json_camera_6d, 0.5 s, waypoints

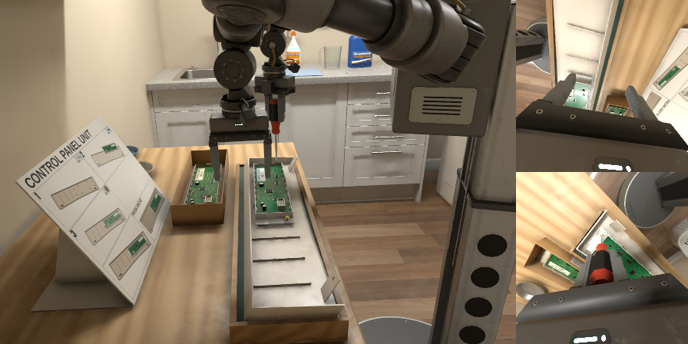R 52 -162 1194, 4 92 39, 82 19 -53, 28. L -31 1 819, 4 93 38, -100 5 -1, 91. Base. Camera 516, -3 -92 -38
{"right": {"position": [0.052, -0.162, 1.194], "rotation": [0.564, -0.342, 0.752, 0.825, 0.186, -0.534], "gripper": 0.028}, "left": {"position": [-0.031, 0.001, 0.819], "rotation": [0.032, 0.374, -0.927, -0.999, 0.053, -0.013], "gripper": 0.091}, "base": [0.000, 0.000, 0.000]}

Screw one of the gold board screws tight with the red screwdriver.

{"right": {"position": [0.051, -0.159, 1.194], "rotation": [0.994, -0.076, 0.072, 0.095, 0.377, -0.921], "gripper": 0.000}, "left": {"position": [-0.032, 0.001, 0.819], "rotation": [0.031, 0.373, -0.927, -0.998, 0.055, -0.011], "gripper": 0.091}, "base": [0.000, 0.000, 0.000]}
